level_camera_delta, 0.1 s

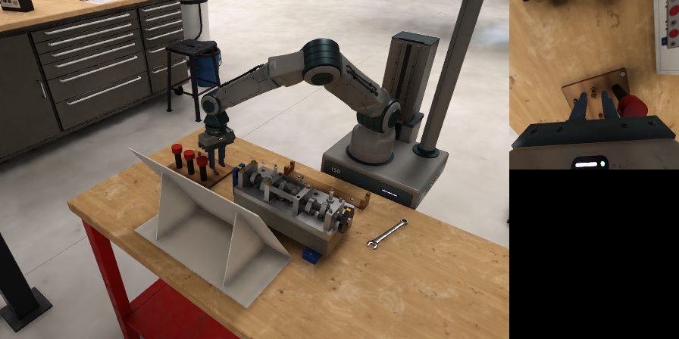R -128 725 1052, -4 100 -3, -77 -5 -64, 26. Base. Camera 783, 0 58 81, 100 0 0

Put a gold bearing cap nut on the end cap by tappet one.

R500505500 B500500500
